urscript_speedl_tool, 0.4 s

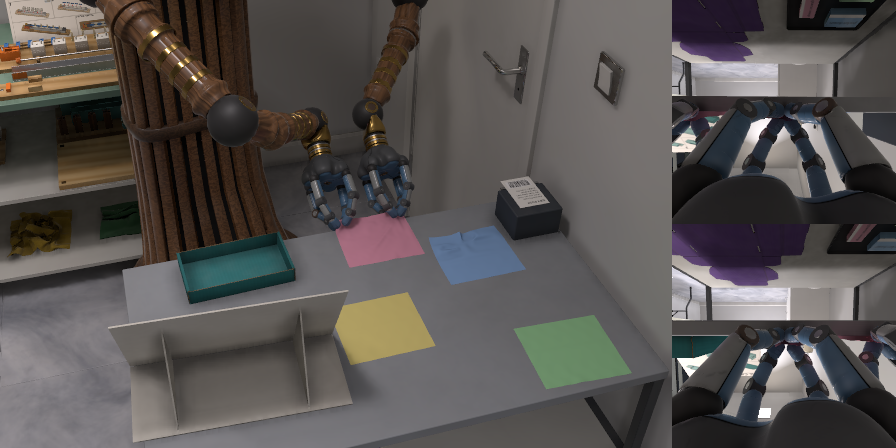R -2 1287 1612, 24 50 -83, 78 -61 -15, 11, tips 0 -11 178, 12 1 178, 1 20 176, -13 2 178. L 141 1288 1653, 23 50 -83, 58 62 53, 6, tips 0 13 177, 13 1 176, -1 -12 176, -12 -1 176. Base. Camera 1296, 0 62 78, 100 1 0

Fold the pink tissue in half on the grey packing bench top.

speedl(in_tool([0.000, 0.000, 0.000, 0.00, 0.00, 0.00]), a=5) # right
rq_move(244) # right
set_thumb([0.000, 0.000, 0.000]) # right
set_index([0.000, 0.000, 0.000]) # right
set_middle([0.000, 0.000, 0.000]) # right
set_ring([0.000, 0.000, 0.000]) # right
speedl(in_tool([-0.001, -0.003, 0.000, 0.00, 0.00, 0.00]), a=5) # left
rq_move(255) # left
set_thumb([0.000, 0.000, 0.000]) # left
set_index([-0.002, 0.000, -0.003]) # left
set_middle([0.002, 0.003, -0.001]) # left
set_ring([0.004, 0.002, -0.003]) # left
set_base([0.000, 0.000, 0.000])
